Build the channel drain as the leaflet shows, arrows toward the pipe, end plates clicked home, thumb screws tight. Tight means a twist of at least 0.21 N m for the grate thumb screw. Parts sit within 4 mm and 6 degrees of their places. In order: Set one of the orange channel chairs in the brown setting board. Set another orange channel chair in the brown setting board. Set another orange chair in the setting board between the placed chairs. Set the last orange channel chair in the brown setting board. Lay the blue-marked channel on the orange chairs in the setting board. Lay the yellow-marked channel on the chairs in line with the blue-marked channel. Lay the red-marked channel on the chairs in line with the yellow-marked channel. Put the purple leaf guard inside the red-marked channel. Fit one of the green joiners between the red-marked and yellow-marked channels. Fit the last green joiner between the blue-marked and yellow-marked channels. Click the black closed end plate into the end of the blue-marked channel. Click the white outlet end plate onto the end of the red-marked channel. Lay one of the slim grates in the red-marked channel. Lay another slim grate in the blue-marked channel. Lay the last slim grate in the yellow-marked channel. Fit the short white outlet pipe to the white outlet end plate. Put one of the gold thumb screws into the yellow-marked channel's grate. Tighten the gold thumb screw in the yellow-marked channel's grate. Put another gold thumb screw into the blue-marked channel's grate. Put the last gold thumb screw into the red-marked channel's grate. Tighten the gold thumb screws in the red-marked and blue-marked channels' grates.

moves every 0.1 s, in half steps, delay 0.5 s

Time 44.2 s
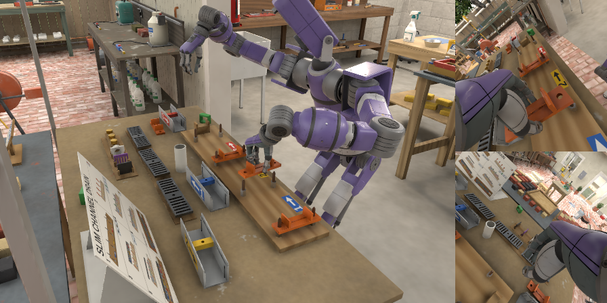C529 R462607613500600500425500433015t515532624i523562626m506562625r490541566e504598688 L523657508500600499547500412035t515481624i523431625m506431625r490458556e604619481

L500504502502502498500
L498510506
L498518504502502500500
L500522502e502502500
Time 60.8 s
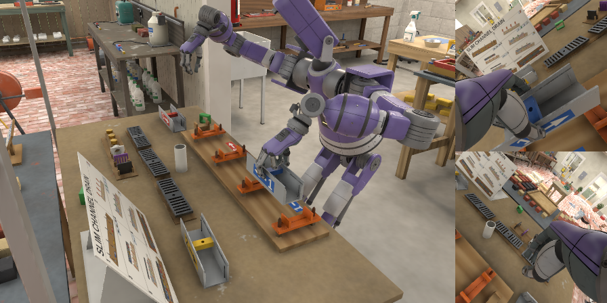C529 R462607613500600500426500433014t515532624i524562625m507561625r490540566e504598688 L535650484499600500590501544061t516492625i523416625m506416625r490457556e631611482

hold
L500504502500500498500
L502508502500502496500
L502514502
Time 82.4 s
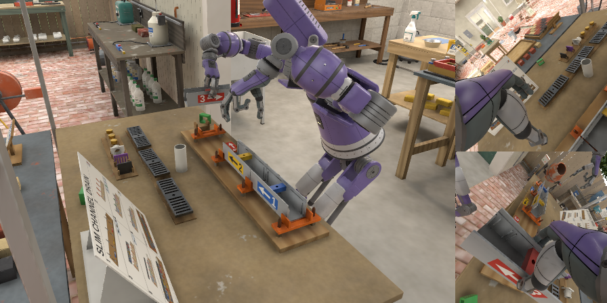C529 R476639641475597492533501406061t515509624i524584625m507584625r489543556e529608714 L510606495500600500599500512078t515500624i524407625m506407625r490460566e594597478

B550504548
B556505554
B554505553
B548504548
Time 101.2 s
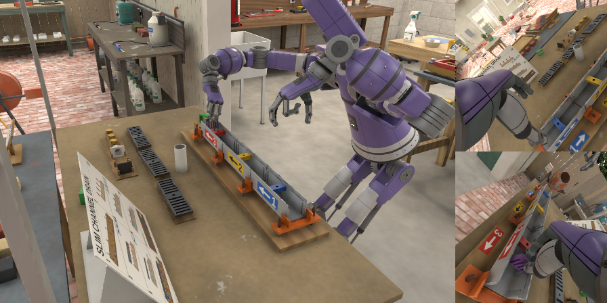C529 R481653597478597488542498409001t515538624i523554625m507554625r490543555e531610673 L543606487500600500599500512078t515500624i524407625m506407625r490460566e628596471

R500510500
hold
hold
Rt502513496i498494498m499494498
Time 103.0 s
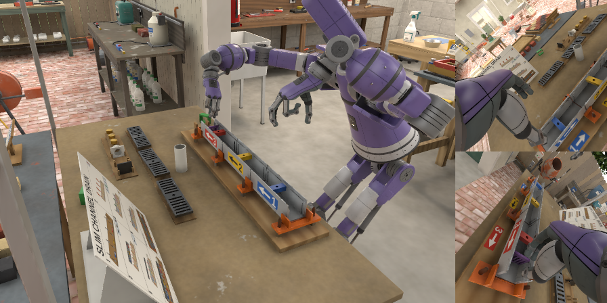C529 R479648610481598495520499402030t515524625i524569626m507569626r490541561e537607682 L543606487500600500599500512078t515500624i524407625m506407625r490460566e628596471

R477528614497546488500
R480538597497542490500
R483546577497536492500
R491542543500522494500
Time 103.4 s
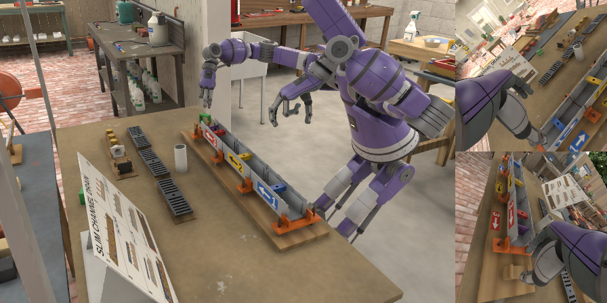C529 R473648635490599500485499401036t515521625i523572626m506572626r490540565e545606692 L543606487500600500599500512078t515500624i524407625m506407625r490460566e628596471

R495534518500512498500
R498518502
R500506500
hold
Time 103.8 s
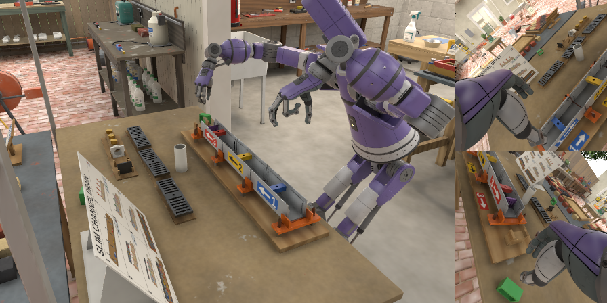C529 R469655657498600500454500411036t515521625i523572626m506572626r490540566e549609697 L543606487500600500599500512078t515500624i524407625m506407625r490460566e628596471

hold
R500520498
R500538498
R500546500
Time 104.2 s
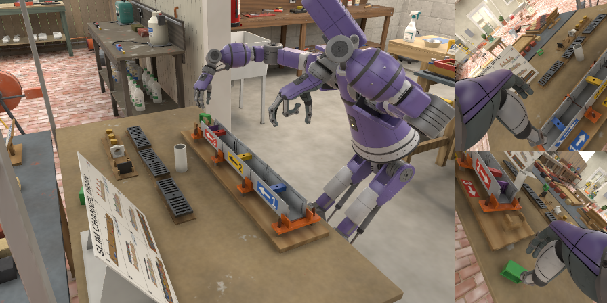C529 R468661662500600500447500415036t515521625i523572626m506572626r490540566e550610698 L543606487500600500599500512078t515500624i524407625m506407625r490460566e628596471

R500544500
R500536500
R500526500
R500518500
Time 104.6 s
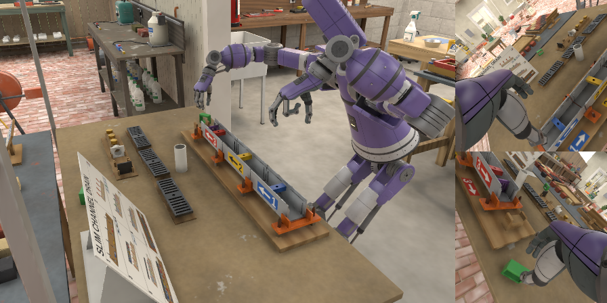C529 R468665661500600500447500415036t515521625i523572626m506572626r490540566e550612698 L543606487500600500599500512078t515500624i524407625m506407625r490460566e628596471

R500514500
hold
hold
hold
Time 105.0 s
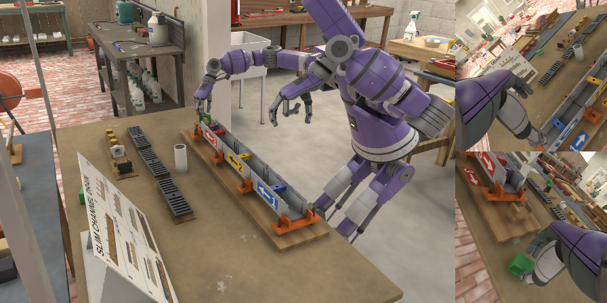C529 R468673661500600500447500415036t515521625i523572626m506572626r490540566e549614697 L543606487500600500599500512078t515500624i524407625m506407625r490460566e628596471

Rt500506500i500494500m500494500
hold
Rt500506500i500494500m500494500
Rt500505500i500494500m500494500
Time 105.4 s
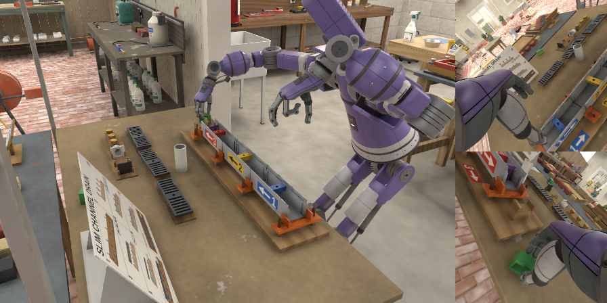C529 R468674661500600500447500415036t515521625i523572626m506572626r490540566e549615697 L543606487500600500599500512078t515500624i524407625m506407625r490460566e628596471

Rt500505500i500494500m500494500
Rt500500499i500498500m500497500
Rt500507498i500497499m500498498
Rt501513496i499495498m500496497r500500497
Rt502517495i499493497m500494497
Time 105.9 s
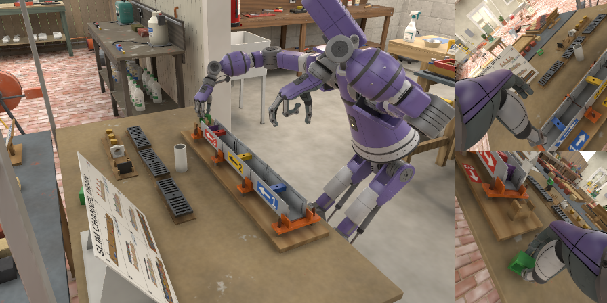C529 R468674661500600500447500415022t515528625i524565626m506565626r490540566e549615697 L543606487500600500599500512078t515500624i524407625m506407625r490460566e628596471

Rr500500497
R500488500r500500497
R500468500t501514496m499493497e500482502
R503440488500494500500i499492498r500500497
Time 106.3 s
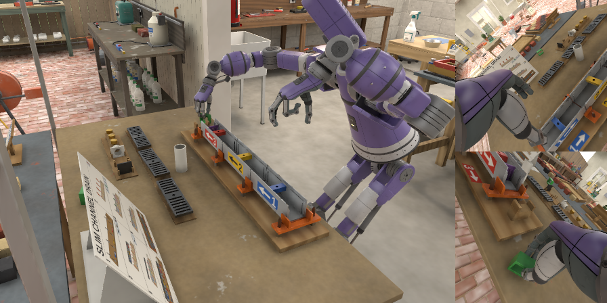C529 R468674661500600500447500415020t515528624i524563626m506564625r490540565e549615697 L543606487500600500599500512078t515500624i524407625m506407625r490460566e628596471

R510412467500486498500
R516404441500480496500m500493498r500501497
R523418418498476496500
R528434402498472498500
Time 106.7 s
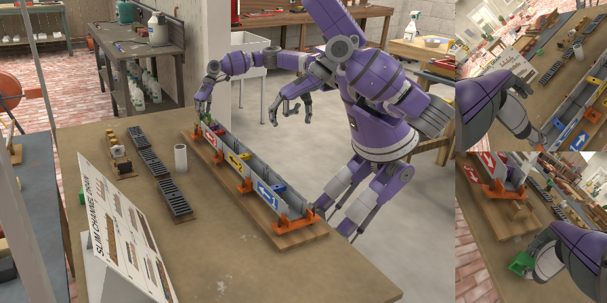C529 R468671661500600500447500415019t515529624i524564625m506564625r490540561e549613697 L543606487500600500599500512078t515500624i524407625m506407625r490460566e628596471

R529446394500470498500r500501498e472476470
R531456388500470496500e465474460
R533464384498470496500e463480454
R534472380498470496500e461486448
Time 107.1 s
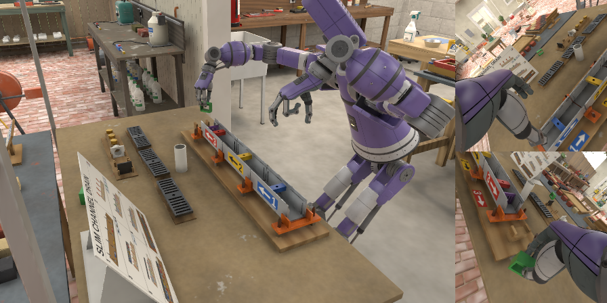C529 R472653650502600500459500409019t515529624i524563625m506564625r490541558e547608695 L543606487500600500599500512078t515500624i524407625m506407625r490460566e628596471

R533478384500470496500e460488440
R532482380500470496500e460488432
R533486382500470496500e463490428
R536492377500468496500e465492420
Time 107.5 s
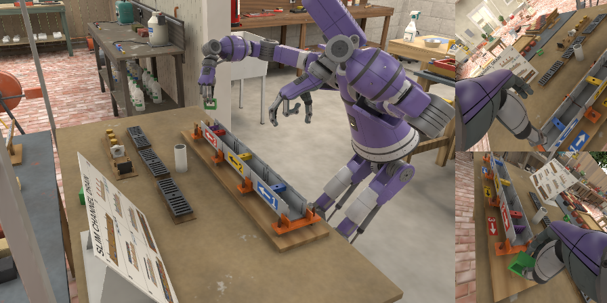C529 R479643626503600500481500402019t515529624i524563625m506564625r490542556e541603687 L543606487500600500599500512078t515500624i524407625m506407625r490460566e628596471

R533496382500470496500e466492410
R533498382500470496500
R534504380500468498500
R531512390500470498500
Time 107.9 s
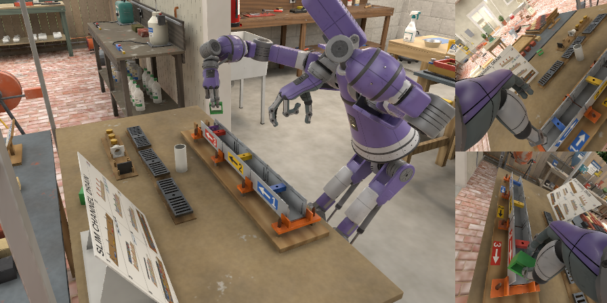C529 R486639600506600501504501400019t515529624i524563625m506564625r490542556e532601673 L543606487500600500599500512078t515500624i524407625m506407625r490460566e628596471

R528516402500472498500e492504398
R521522428500476498500
R511524459500484498500
R503520486500492498500
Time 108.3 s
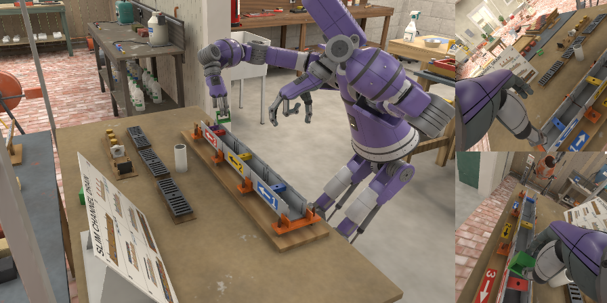C529 R494638574508600503527501404019t515529624i524563625m506564625r490542556e526600651 L543606487500600500599500512078t515500624i524407625m506407625r490460566e628596471

hold
Rt502514497m499493497r500501500
hold
R500500500
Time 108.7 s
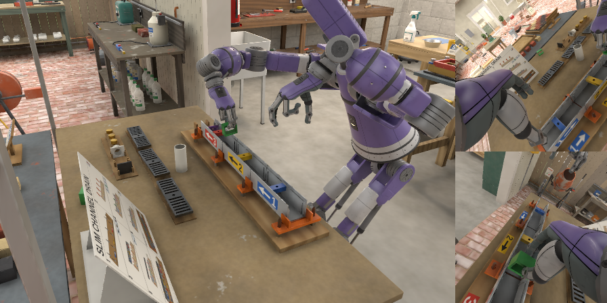C529 R499643558510599505543501410019t515529624i524563625m506564625r490542556e525602634 L543606487500600500599500512078t515500624i524407625m506407625r490460566e628596471

R500504500498502502500 Le494508500
R500510500496504502500
R500514500
R500514500
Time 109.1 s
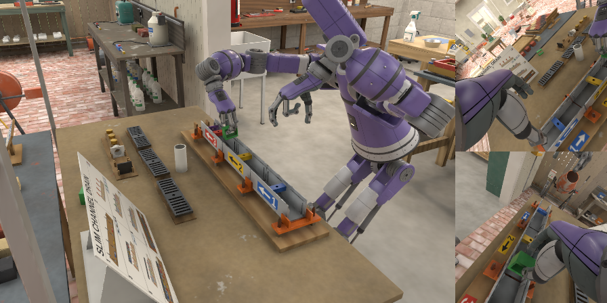C529 R499644558510599505544500410019t515529624i524563625m506563625r490543556e525603633 L543606487500600500599500512078t515500624i524407625m506407625r490460566e628596471

R500518500
R500516500
R498512500
R496506498
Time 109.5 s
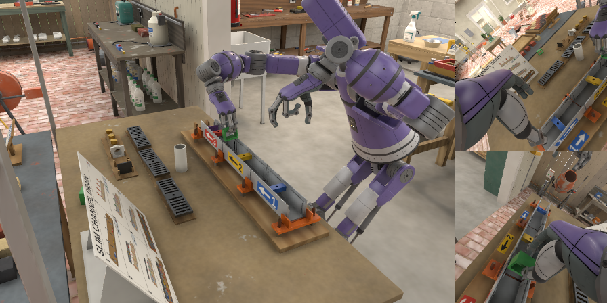C529 R499645558509600503543499410019t515529625i524563625m506563625r490543556e524605635 L543606487500600500599500512078t515500624i524407625m506407625r490460566e628597471

R498504498498500502500
R502504500495500508500
R506504504493500512500
R508504505495500512500
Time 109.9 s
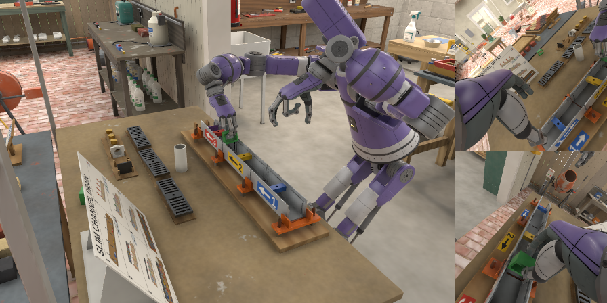C529 R499649558509600503543499410019t515529625i524563625m506563625r490543556e524607635 L543606487500600500599500512078t515500624i524407625m506407625r490460566e628597471

R506504504497500508500
R502506500
R502508500
R502508500
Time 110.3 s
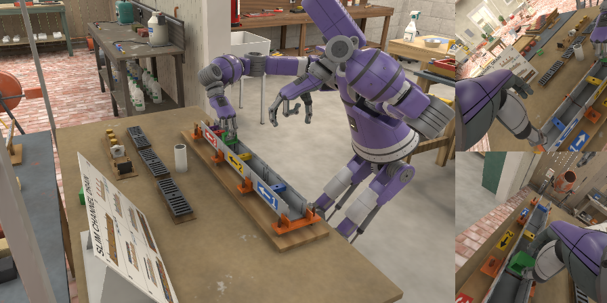C529 R499650558504600500543499410019t515529625i524563625m506563625r490543556e524607638 L543606487500600500599500512078t515500624i524407625m506407625r490460566e628597471

R500506500
hold
hold
hold
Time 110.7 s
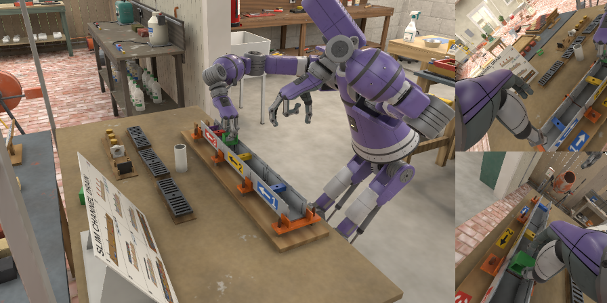C529 R499651558500600499543499410019t515529625i524563625m506563625r490543556e524608641 L543606487500600500599500512078t515500624i524407625m506407625r490460566e628597471

R500508500
R500518500
R502528500
R502530500e500510504
R500528500e500506502
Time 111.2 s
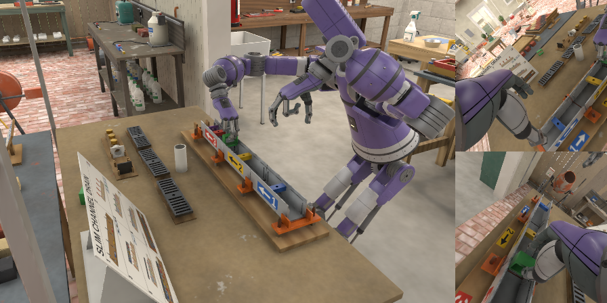C529 R499652558500600499543499410019t515529625i524563625m506563625r490543556e524608641 L543606487500600500599500512078t515500624i524407625m506407625r490460566e628597471

R500522500
R502516500
R502510500
R500506500
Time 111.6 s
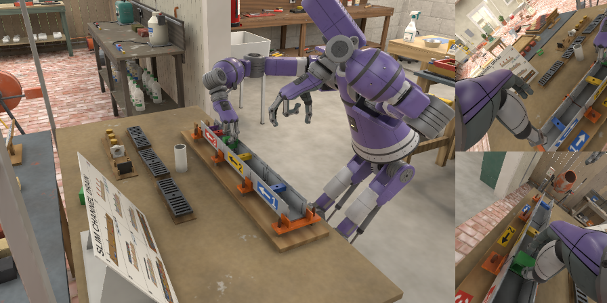C529 R500656558500600499543499410019t515529625i524563625m506563625r490543556e524611642 L543606487500600500599500512078t515500624i524407625m506407625r490460566e628597471

Rt501515496m500494498
hold
hold
R500500502t501508498i499496499m500497499
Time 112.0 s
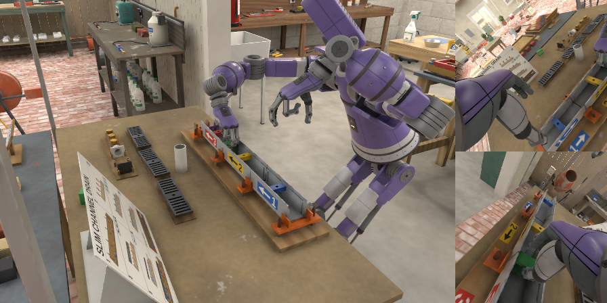C529 R500661558500600499543499410019t515529625i524563625m506563625r490543556e524612642 L543606487500600500599500512078t515500624i524407625m506407625r490460566e628597471

Rt501500500i500499500m500499500
R500498500t500499500i500501500m500501500
R500494500t500498500i500502500m500502500
R500474500t500498500i500503500m500502500
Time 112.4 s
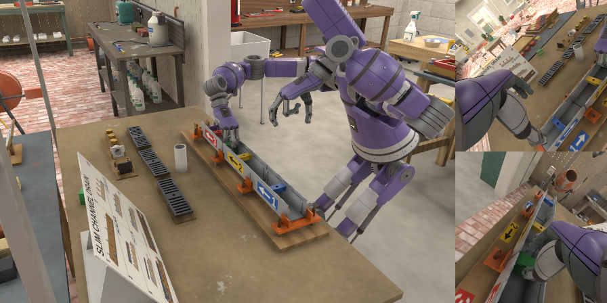C529 R500661558500600499543499410019t515529625i524563625m506563625r490543556e524612642 L543606487500600500599500512078t515500624i524407625m506407625r490460566e628597471

R498454502500504500500t500498500i500503500m500503500
R489448511500520500500t500494500i500507500m500507500r500498504
R478452525500540498500r500499505
R459462549502562496500t500497500r500499505e510466565
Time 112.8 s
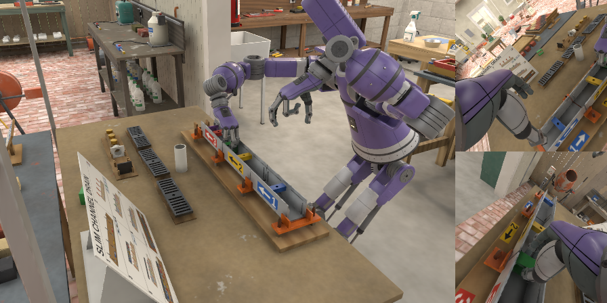C529 R500660558500600499543499410023t515527625i524565626m506565626r490543556e524612642 L543606487500600500599500512078t515500624i524407625m506407625r490460566e628597471

R442472570502578494500r500499505e517462579
R431480583499584492500r500499505e519464579
R426482589498584494500r500499504
R420486595498582494500
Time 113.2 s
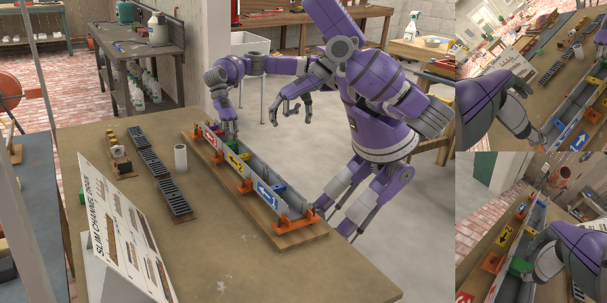C529 R497650561500600499529499404034t515522625i524571626m506571626r490542559e524607646 L543606487500600500599500512078t515500624i524407625m506407625r490460566e628597471

R420484595498576494500
R429486585500558496500e518484533
R442486570500540498500e511486519
R468492538500518500500
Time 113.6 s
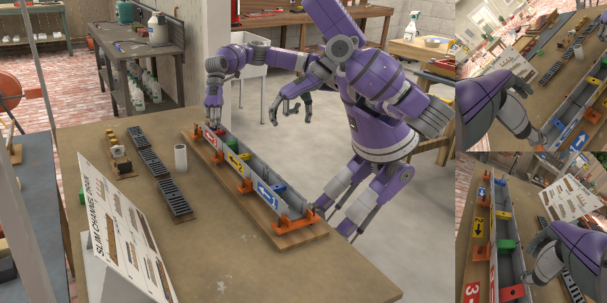C529 R483645578504600498469499405036t515521625i524572626m506573626r490541565e529599663 L543606487500600500599500512078t515500624i524407625m506407625r490460566e628597471

hold
hold
R502500498500500500500
hold
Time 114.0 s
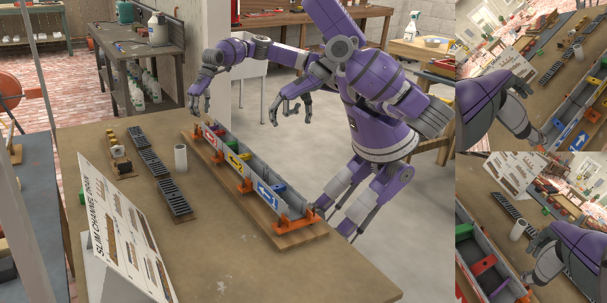C529 R468642596506600494431499427036t515521625i524572626m506573626r490540566e532596671 L543606487500600500599500512078t515500624i524407625m506407625r490460566e628597471

B501500501
B507499507
B517499518
B529498531
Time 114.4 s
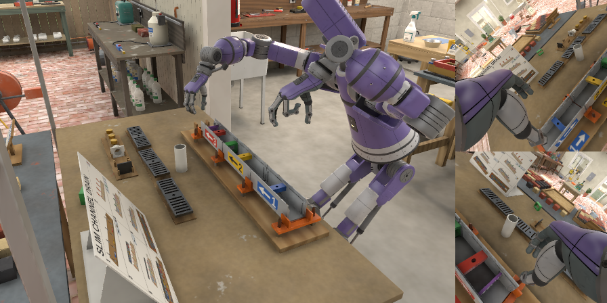C529 R467642597506600494429499429036t515521625i524572626m506573626r490540566e532596671 L543606487500600500599500512078t515500624i524407625m506407625r490460566e628597471

B541498543
B550497552
B557497560
R498500498 B562498566
B564498568
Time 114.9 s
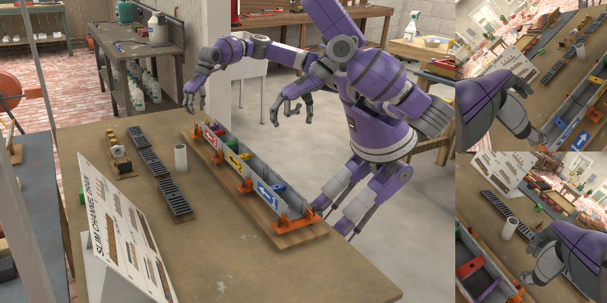C529 R463641591505600494432499427036t515521625i524572626m506573626r490540566e522596664 L543606483500600500599500515078t515500624i524407625m506407625r490460566e628597469

B565498570
B561498565
B556498560
B549498553
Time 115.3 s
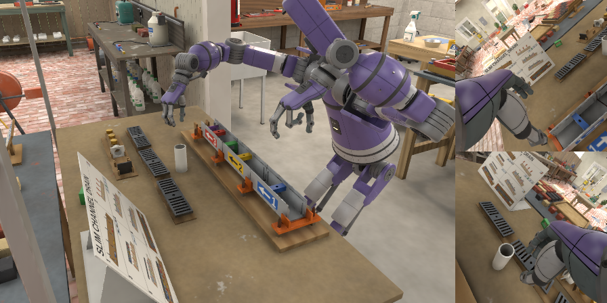C529 R444642556507600495445499417036t515521625i524572626m506573626r490540566e490596637 L541606463500600500595500531078t515500624i524407625m506407625r490460566e628597463

B541498544
B530499532
B517499518
hold
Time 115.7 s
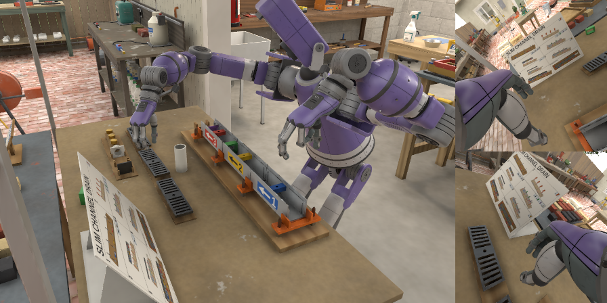C529 R430642511508600497463500407036t515521625i524572626m506573626r490540566e459596600 L543607439500600500587500550078t515500624i524407625m506407625r490460566e629597457

hold
hold
hold
hold
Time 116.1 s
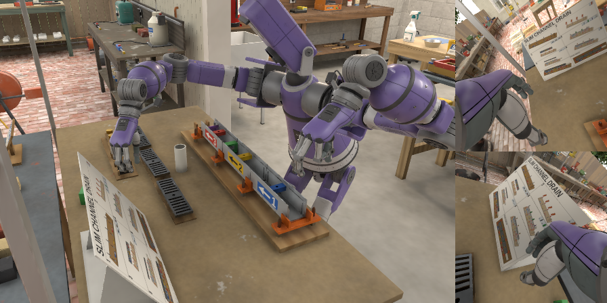C529 R427642482508600498474500403036t515521625i524572626m506573626r490540566e447596579 L547607425501600500580499560078t515500624i524407625m506407625r490460566e630597454

hold
hold
R479500509500508500500
R451500519500518498500
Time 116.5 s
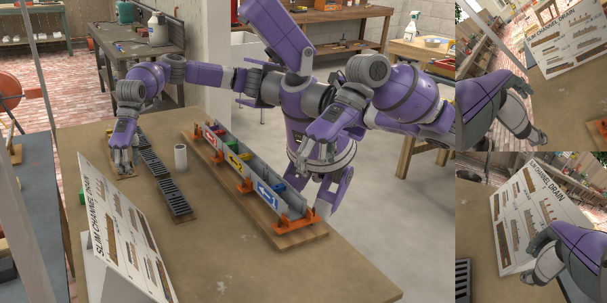C529 R427642482508600497475499403036t515521625i524572626m506573626r490540566e447596579 L549606425500600500580500560078t515500624i524407625m506407625r490460566e630597454

R416504533500540496500
R395506543498560496500
R385510547496574496500e501492510
R385516547496584496500e502490498
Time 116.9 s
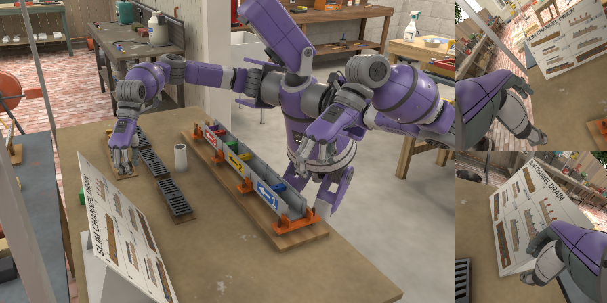C529 R427642482508600497474499403036t515521625i524572626m506573626r490540566e447596579 L549606425500600500580500560078t515500624i524407625m506407625r490460566e630597454

R393526543496588498500e503496486
R400540540496588498500e502504470
R422554531496576498500e504514466
R443564524496562500500e500524462
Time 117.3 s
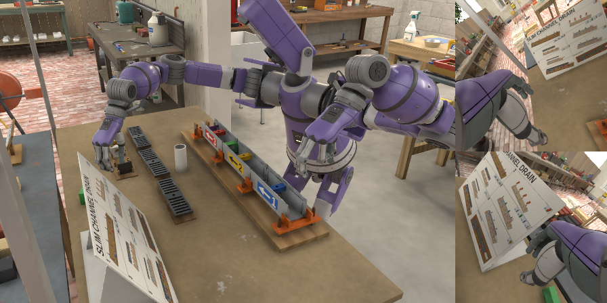C529 R408643490509599493443500418036t515521625i524572626m506573626r490540566e446596582 L548606425500600500580500560078t515500624i524407625m506407625r490460566e630597454

R469560512498538502500e500522472
R486542505498518502500
R498522500500506500500
hold
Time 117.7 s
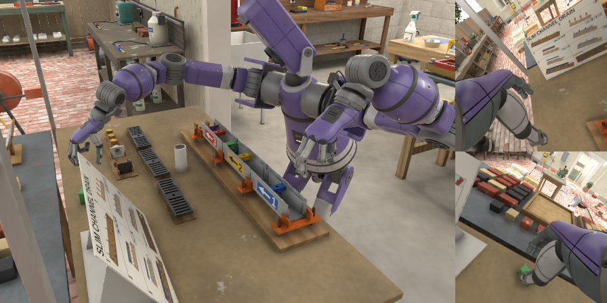C529 R386649498506599485406500467036t515521625i524572626m506573626r490540566e447597576 L549606425500600500580500560078t515500624i524407625m506407625r490460566e630597454

hold
hold
hold
R500520500
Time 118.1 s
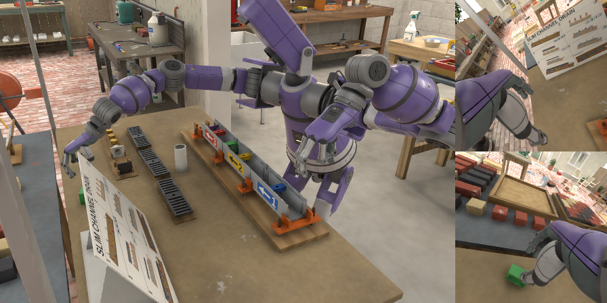C529 R379660501502598482400500491036t515521625i524572626m506573626r490540566e447601572 L548606425500600500580500560078t515500624i524407625m506407625r490460566e630597454

R502538500
R502548500
R500544498
R500538498500500502500
R500528500
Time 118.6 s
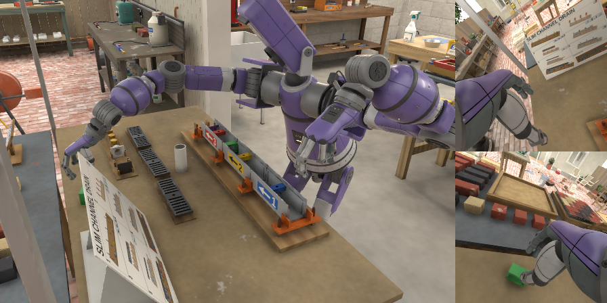C529 R379661501502598483400500491036t515521625i524572626m506573626r490540566e447602572 L549606425500600500580500560078t515500624i524407625m506407625r490460566e630597454

R500520500
R500512500
R500506500
hold
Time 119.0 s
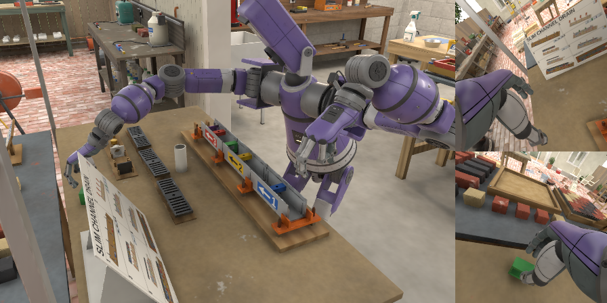C529 R380671500502599483400500491036t515521625i524572626m506573626r490540566e447606571 L548606425500600500580500560078t515500624i524407625m506407625r490460566e630597454

R500500500
hold
Rt500504500i500496500m500497500
Rt500506500i500494500m500494500
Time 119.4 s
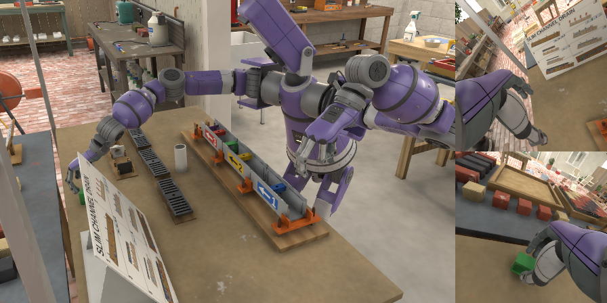C529 R380674500501599483400500491036t515521625i524572626m506573626r490540566e447608571 L548606425500600500580500560078t515500624i524407625m506407625r490460566e630597454

Rt500506500i500494500
Rt500506500i500494500m500494500
Rt500506500i500494500m500494500
Rt500505500i500494500m500494500
Rt500504499i500497499m500498499
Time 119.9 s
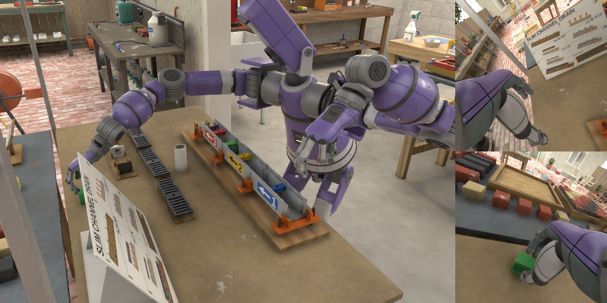C529 R380674500501599483400499491030t515524625i524569626m506570626r490540566e447608571 L548606425500600500580500560078t515500624i524407625m506407625r490460566e630597454

Rt501510497i499496498m500497498r500500498
Rt502516495i499494498m500495497r500500497
Rt502517495i499493498m500494497
R500496500i499491498m500492497r500500497
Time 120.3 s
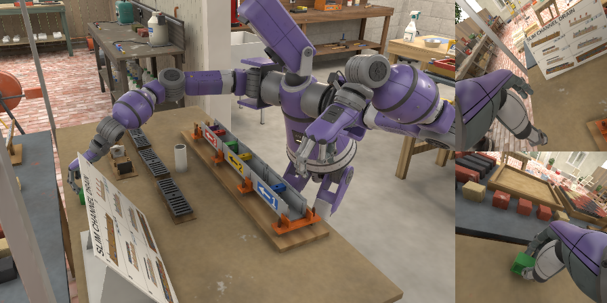C529 R380674500501599483400499491021t515528625i524564626m506564626r490540566e447608571 L548606425500600500580500560078t515500624i524407625m506407625r490460566e630597454

R502478500500498500500r500500497
R512458499500490500500e497472516
R546444495502472500500r500500497e497456544
R580440491502454500500
